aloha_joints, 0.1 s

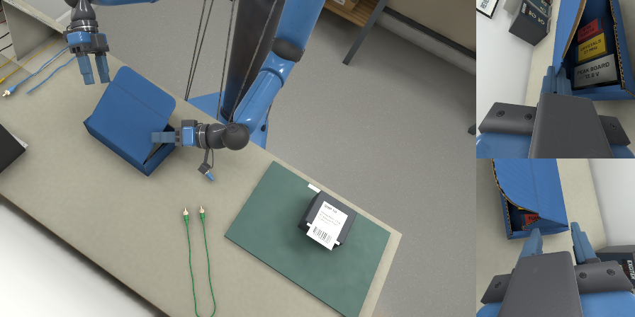R joints 13 -8 113 48 -83 -115, 478 -140 972, 46 65 -61, 78 3 62, 48. L joints 11 -9 98 69 -69 -145, 487 98 938, 52 -79 -34, -56 -1 -83, 5. Torso joints 757. Base. Camera 758 468 1754, -41 -18 -89, -62 77 13
[0.199, -0.154, 1.704, 1.212, -1.205, -2.534, 0.05, 0.226, -0.132, 1.980, 0.833, -1.451, -2.011, 0.51, 0.757, 0.000, 0.000, 0.000]

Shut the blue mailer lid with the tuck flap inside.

[0.198, -0.154, 1.698, 1.217, -1.199, -2.539, 0.03, 0.007, -0.152, 2.242, 0.399, -1.538, -1.633, 0.61, 0.757, 0.000, 0.000, 0.000]
